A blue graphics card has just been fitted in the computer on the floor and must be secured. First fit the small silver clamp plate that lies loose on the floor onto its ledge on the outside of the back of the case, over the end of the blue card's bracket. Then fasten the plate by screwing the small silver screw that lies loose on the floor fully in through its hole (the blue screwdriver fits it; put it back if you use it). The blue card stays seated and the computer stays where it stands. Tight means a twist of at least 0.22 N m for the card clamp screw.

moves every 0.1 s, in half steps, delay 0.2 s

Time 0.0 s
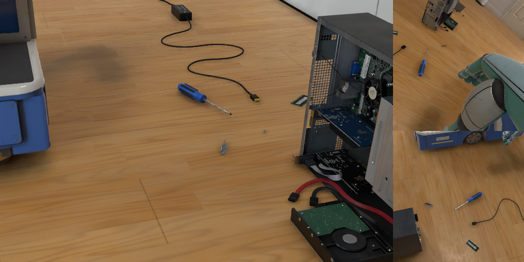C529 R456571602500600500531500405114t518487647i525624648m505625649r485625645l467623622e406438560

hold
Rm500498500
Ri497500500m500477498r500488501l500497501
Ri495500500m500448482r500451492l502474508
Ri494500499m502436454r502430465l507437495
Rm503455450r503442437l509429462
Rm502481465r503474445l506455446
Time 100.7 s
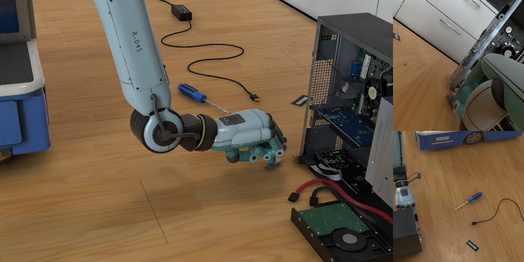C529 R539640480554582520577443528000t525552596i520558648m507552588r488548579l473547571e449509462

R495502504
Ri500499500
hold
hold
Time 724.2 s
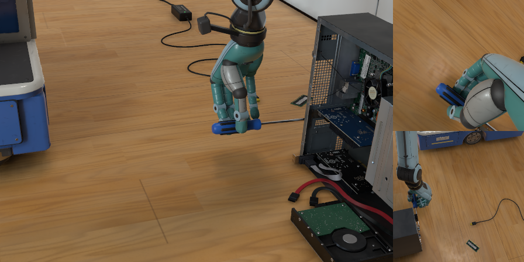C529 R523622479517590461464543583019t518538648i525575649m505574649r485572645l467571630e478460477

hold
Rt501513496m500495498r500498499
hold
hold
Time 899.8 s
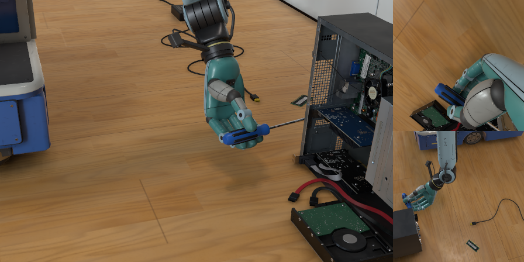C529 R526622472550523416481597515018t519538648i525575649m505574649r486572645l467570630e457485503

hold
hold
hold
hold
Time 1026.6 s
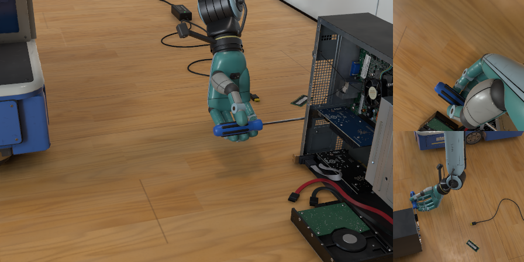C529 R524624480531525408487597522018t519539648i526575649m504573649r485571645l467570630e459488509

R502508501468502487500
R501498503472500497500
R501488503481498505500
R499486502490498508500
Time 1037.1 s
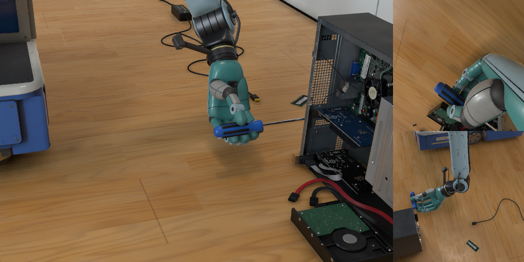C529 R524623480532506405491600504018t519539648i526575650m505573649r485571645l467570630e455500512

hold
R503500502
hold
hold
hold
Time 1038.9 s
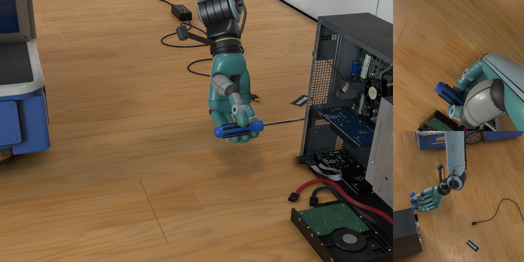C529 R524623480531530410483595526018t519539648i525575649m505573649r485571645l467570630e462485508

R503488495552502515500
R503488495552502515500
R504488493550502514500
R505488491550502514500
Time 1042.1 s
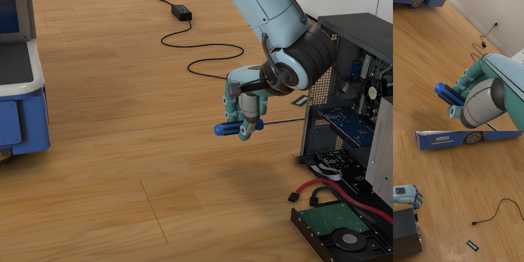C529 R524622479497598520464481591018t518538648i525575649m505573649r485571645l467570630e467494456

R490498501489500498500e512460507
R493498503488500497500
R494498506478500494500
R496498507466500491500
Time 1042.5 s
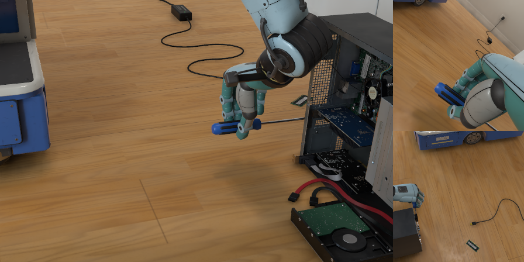C529 R523622479498599513463487592018t518538648i525575649m505573649r485571645l467570630e469487457

R495498509458500488500
R495498511453500485500
R495498511453498485500
R495500511450498486500
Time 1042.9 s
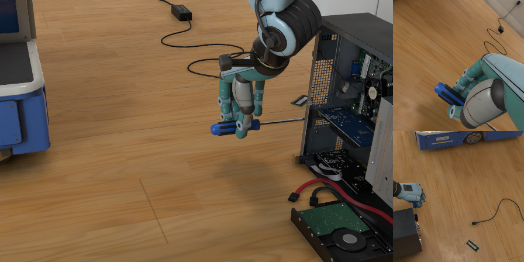C529 R523622479504600494463507593018t518538648i525575649m505573649r485571645l467570630e473474463

R496500510450500486500
R496500510450500486500
R498500511451500484500
R498502511453500485500
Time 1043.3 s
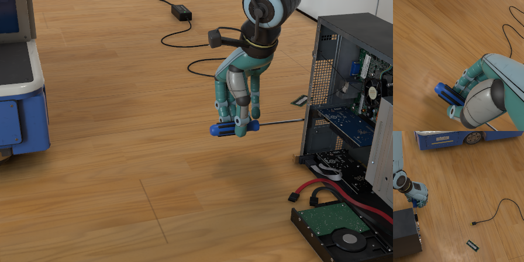C529 R522622479511594469465533587018t518538648i525575649m505573649r485571645l467570630e475465473

R499504509451500484500
R498504511451498484500
R500504512451498484500
R500504512451498484500
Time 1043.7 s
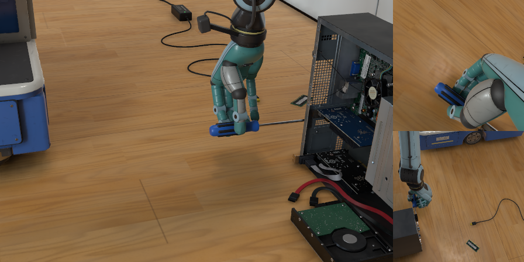C529 R522622479518582446468557576018t518538648i525575649m505573649r485571645l467570630e476461485

R501506510451500484500
R500508507451500484500
R501508506449500483500
R500508504449500483500
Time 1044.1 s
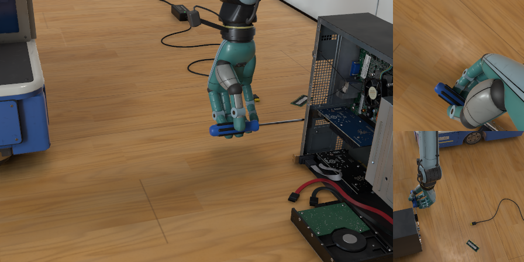C529 R522623480524565428473576559018t518538648i525575649m505573649r485571645l467570630e472466496

R500508504449500483500
R502508504449498483500
R501508503449498483500
R502508501448498482500
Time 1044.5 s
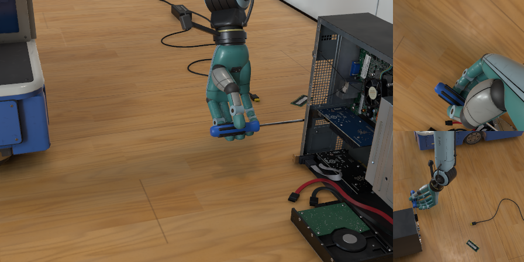C529 R522623480528543414480590538018t518539648i525575649m505573649r485571645l467570630e465477505

R503508502448500482500
R503508502451500484500
R501506503463500487500
hold
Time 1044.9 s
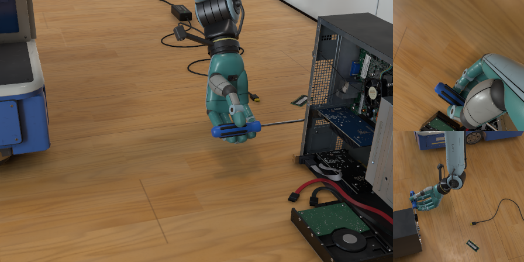C529 R523623480531516406488598513018t518539648i525575649m505573649r485571645l467570630e457493511

hold
hold
hold
R498500499
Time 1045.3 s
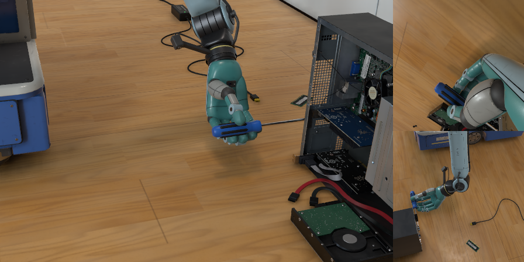C529 R523623480532507405491600504018t518539648i525575649m505573649r485571645l467570630e454500512

hold
R500498500499500502500
R501498503
R505498503
R507498504
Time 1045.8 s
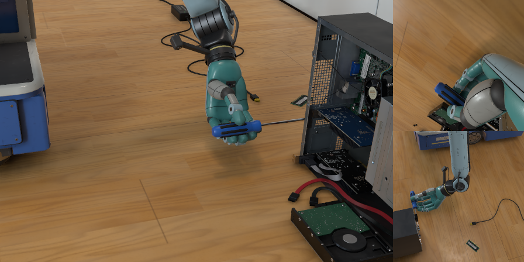C529 R523623480532506405491600503018t518539648i525575649m505573649r485571645l467570630e454500512

R508498502
hold
hold
hold
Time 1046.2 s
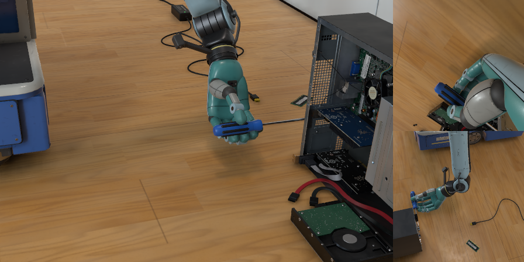C529 R524623480532506405490599503018t518539648i525575650m505573649r485571645l467570630e454501512

R500498500
R496498500
R494498499
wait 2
R498500499500502500500
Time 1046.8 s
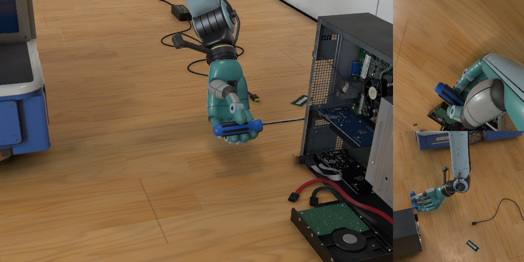C529 R523623480532506405491600503018t518539648i525575649m505573649r485571645l467570630e454500512

hold
hold
hold
R502498501
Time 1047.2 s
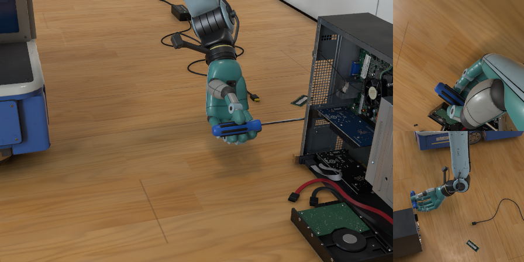C529 R523623480531506405491600503018t518539648i525575649m505573649r485571645l467570630e454501512

R503498502t500520493
hold
hold
hold
R502498501
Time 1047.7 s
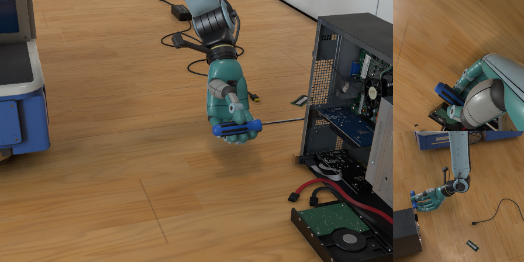C529 R523623480531506405491600503018t518539648i525575650m505573649r485571645l467570630e454501512

hold
R505498503
R508498502
hold
hold
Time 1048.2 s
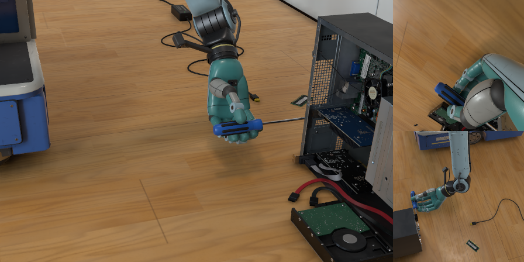C529 R524623480531506405490599503018t519539648i525575650m505573649r485571645l467570630e454501512

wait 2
R505504503501500494500
R505510503505500489500
R505510503514498492500
R506502501524498499500
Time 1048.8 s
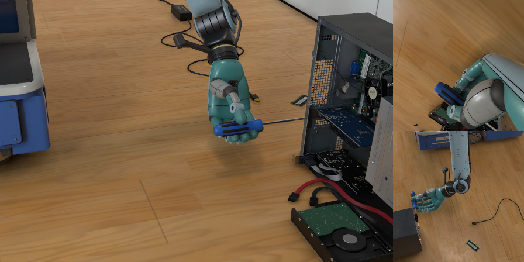C529 R524623480531506405491600503018t519539648i526575650m505573649r485571645l467570630e454502512

R506494501532498506500
R506488501534500509500
R505482508526506511500
R505480515513510513500
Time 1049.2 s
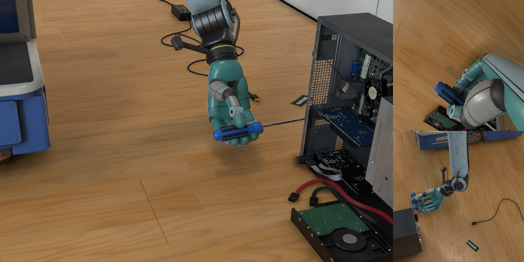C529 R524625481532516407492599515018t519539648i526575650m505573649r485571645l467570630e457493510

R505484515495510509500
R505492510480508502500
R505500508470504496500
R504502505466500491500
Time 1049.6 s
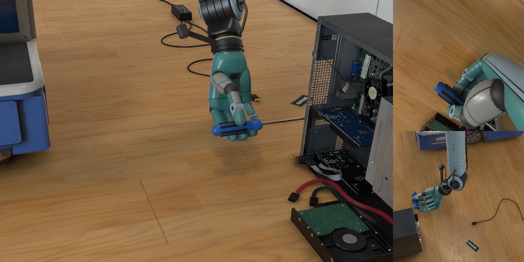C529 R523623482527524407486597521018t519539648i526575650m505573649r485571645l467570630e459491511

R506496499472494497500
R506486490483488504500t498519494
R507482488501488510500
R507482493517492510500
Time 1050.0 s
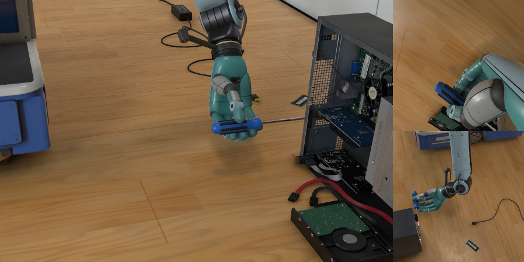C529 R523623482527508404488599505018t519539648i526575650m505573649r485571645l467570630e454502512

R507486497529498511500
R506488499534500509500
R506504499530502497500
R504518500521500485500
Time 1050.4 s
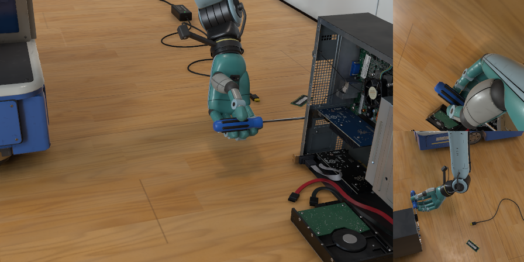C529 R524621481530517406482598512018t519539648i526575650m505573649r485571645l467570630e460490511

R503524502504500479500e475526494
R505520503487500480500e461562506
R505514503473500483500e454586514
R505508503468502487500e454596514
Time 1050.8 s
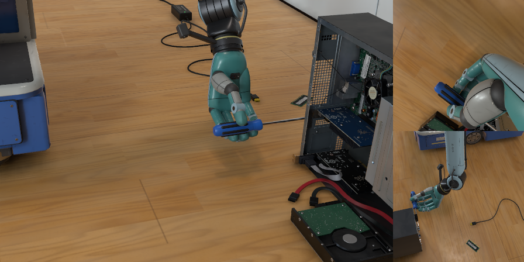C529 R524624480531523408488597521018t519539648i526575650m505573649r485571645l467570630e458490510

R504496505473500495500
R504486505482500503500
hold
R505488503495498504500
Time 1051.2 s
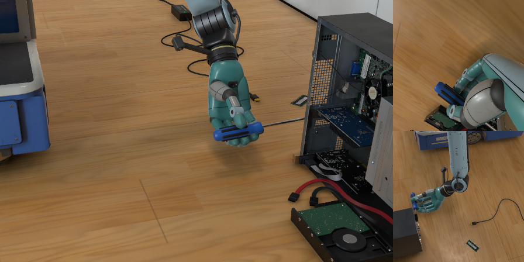C529 R524624480531508405493600506018t519539648i526575650m505573649r485571644l467570630e453502511

hold
hold
R505496503500500500500
hold
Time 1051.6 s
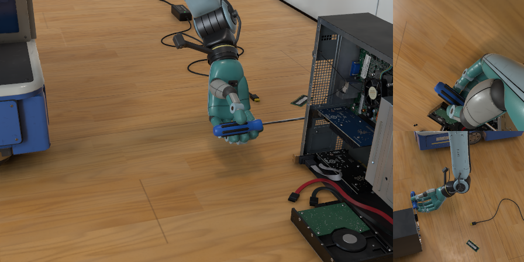C529 R524623480531506405490599503018t519539648i526575650m505573649r485571645l467570630e453502512

hold
R505498508501506498500
R505498515503510499500
R505496515511510502500
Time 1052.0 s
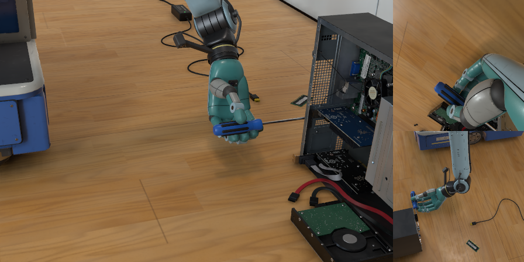C529 R524623481531506405490599503018t519539648i526575650m505573649r485571645l467570630e453502512

R504492512523506505500
R506488506531504507500t497519493
R506488499535500508500
R508490484526490507500
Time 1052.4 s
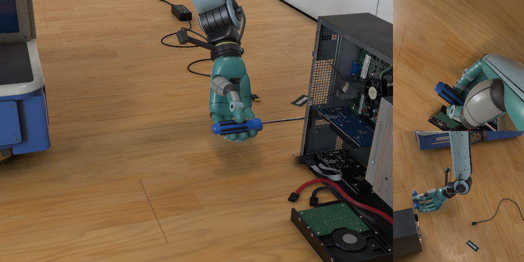C529 R523623482526514405488599512018t519539648i526575650m505573649r485571645l467570630e456497512

R510492473515480502500
R509496475497480498500
R507500485483486494500
R507504497471492489500
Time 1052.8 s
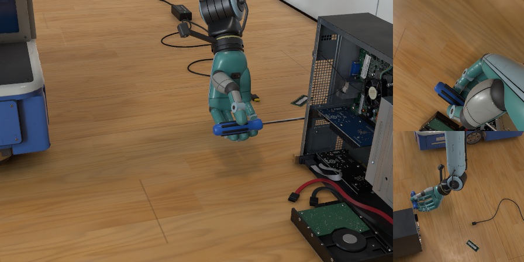C529 R524622479532524408484597520018t519539648i526575650m505573649r485571645l467570630e460487509

R505506503468498487500
R503512511477504484500
R503514518489510484500
R504510517506510490500
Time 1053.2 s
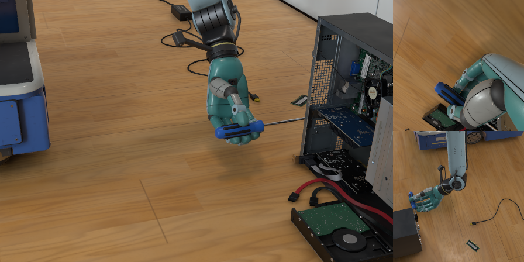C529 R524623479535509407489599506018t519539648i526575650m505573649r485571645l467570630e455498511

R504502509522506499500
R504494505532500506500
R506486501534498509500
R506474501524500517500
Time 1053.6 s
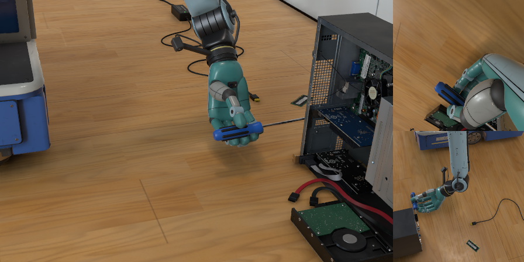C529 R524625480531514406492599512018t519539648i526575650m505573649r485571645l467570630e455497511

R506466501510502522500
R506470501491500518500
R506484501477500507500
R505496503469500497500
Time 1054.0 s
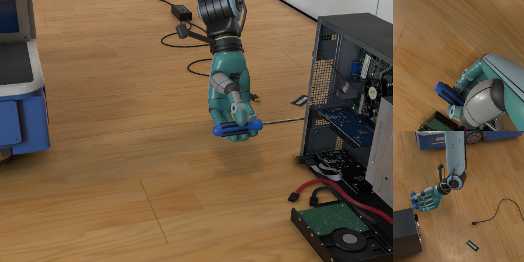C529 R524622480530525408483596520018t519539648i526575650m505573649r485571645l467570630e460487510

R505504503466500491500
R504510505476498485500
R504514505487498483500
Rt497518494
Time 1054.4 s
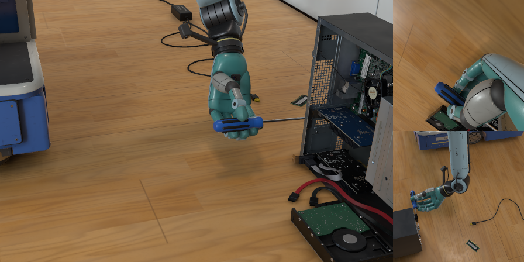C529 R524621480530510405485599505018t519539648i526575650m505573649r485571645l467570630e456499512

R505506503
hold
hold
hold
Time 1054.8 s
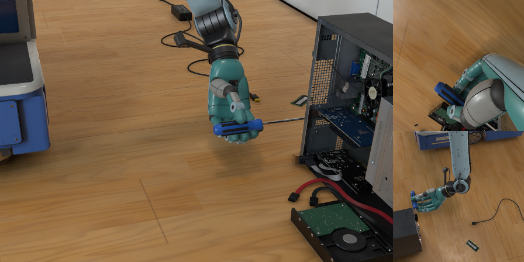C529 R524623480531506405490599503018t519539648i526575650m505573649r485571645l467570630e453502512

R505504503502500492500
R505510503505500489500e489508495
R506508501514500492500e501480491
R506502501524498499500
R507494500532498506500
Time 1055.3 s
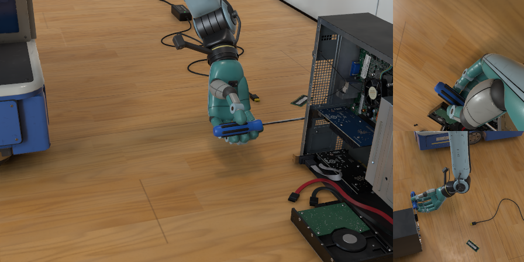C529 R524624481531506405493600504018t519539648i526575650m505573649r485571645l467570630e452502511

R506490501534498509500
R505482508526504511500
R505478515513510513500
R505484515495512509500
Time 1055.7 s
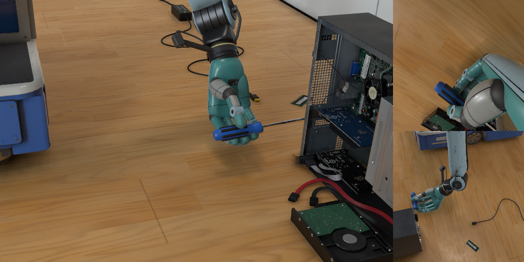C529 R524625481531521407490598519018t519539648i526575650m505573649r485571645l467570630e457491509

R505492510480508502500
R505500508470504496500
R505504503466500491500
R506502490473488490500
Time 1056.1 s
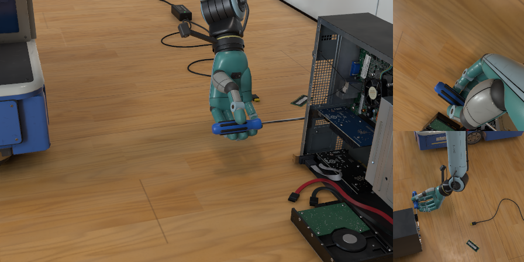C529 R523623482526520405487598517018t519539648i526575650m505573649r485571645l467570630e457495511

R507500476485478493500
R509494477504478500500
R507492485520484505500
R506490494530492509500
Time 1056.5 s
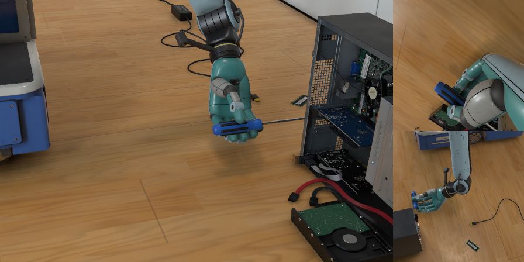C529 R524623480531507405490599504018t519539648i526575650m505573649r485571645l467570630e453500511

R506488499533500511500
R505490515525512509500
R502492527516522505500
R504498528497522498500
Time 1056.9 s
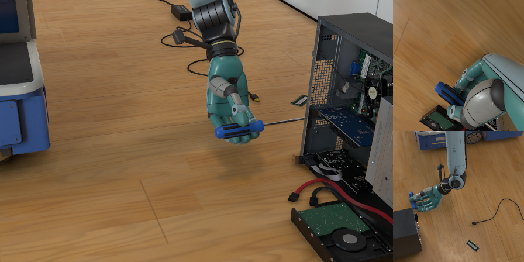C529 R524623479535521409485597517018t519539648i526575650m505573649r485571645l467570630e459488509

R504502521483514494500
R504506512470506491500
R506504506467500489500
R506502499475494491500
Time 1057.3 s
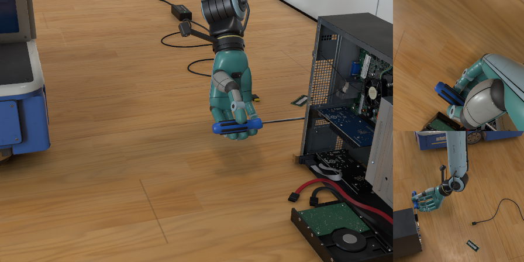C529 R523623482526520405487598517018t519539648i526575650m505573649r485571645l467570630e457495511

R506500490484488495500t496518495i500488496r501497499
R506498490
R506498494497492498500
hold
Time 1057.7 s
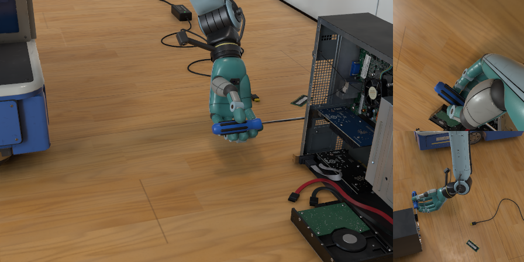C529 R524623481529507404490599504018t519538648i526575649m505573649r485571644l467570630e453503512

hold
hold
R503490502499498506500
R505482503498500511500
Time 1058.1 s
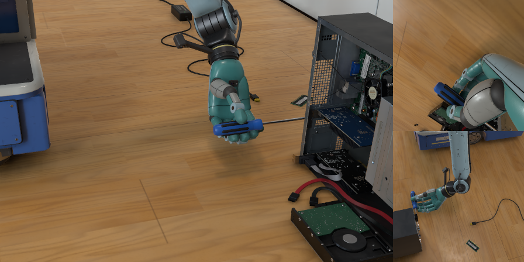C529 R524623480531506405491600503018t519538648i527574649m505573649r485570644l467570630e453502512

R506480501508500514500
R506482501520500513500e531438491
R507486500530502512500
R504490500534502509500
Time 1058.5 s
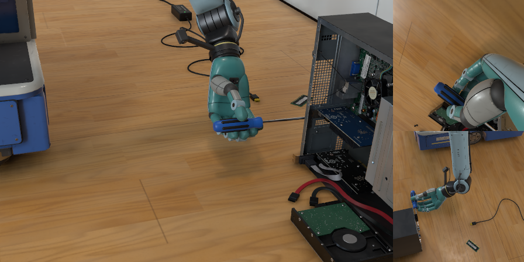C529 R524621481531510405485599505018t519538648i527574649m505573649r485570644l467570630e455498512

R504504500530502497500
R504520500521500485500
R504524500504500479500
R504520500487500480500
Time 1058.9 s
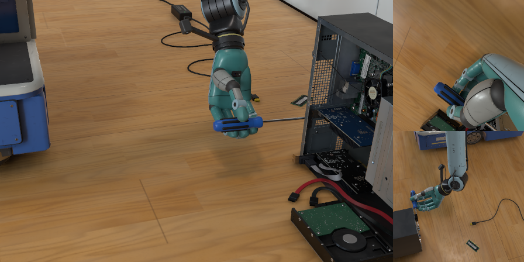C529 R524622481530524408484597520018t519538648i527574649m505573649r485570644l467570630e459488509

R505512503473500483500
R504506505467500489500
R504490505471500501500
R504474505479500515500
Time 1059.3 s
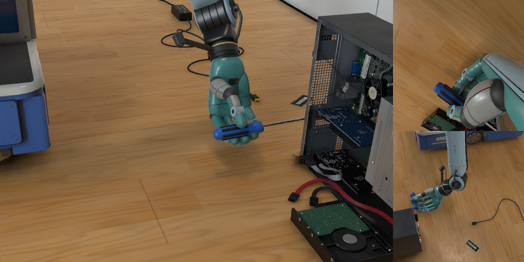C529 R524625480531513406493599511018t519538648i527574649m505573649r485570644l467570630e454498510

R505470503499500521500
R505474503516500519500t497519493m500495498r500498499
R506480501528500515500
R506486499534502509500
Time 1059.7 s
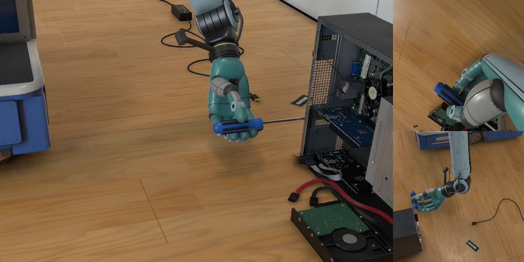C529 R524621481530510405485599506018t519538648i527574649m505573649r485570644l467570630e455498512

R506504499530500497500
R504520500521500485500
R503526502504500479500
R503520502487502480500
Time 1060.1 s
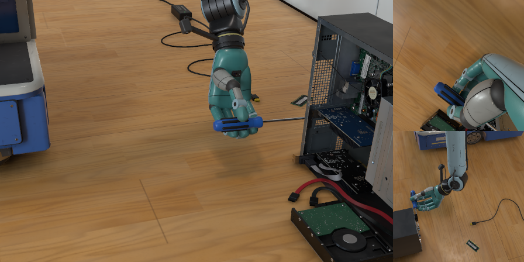C529 R524621480530524408482596520018t519538648i527575649m505573649r485571644l467570630e460488510

R505514503473502483500
R505506503468502487500
R502498504472500497500
R502486504481498505500
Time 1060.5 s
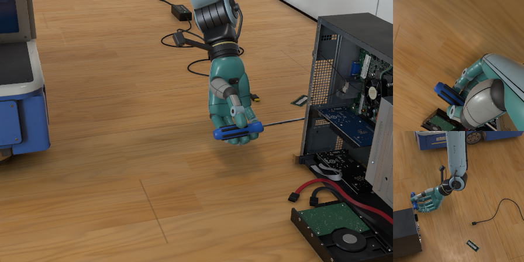C529 R524625480531513406493599512018t519538648i527575649m505573649r485571644l467570630e454498511

hold
hold
hold
hold
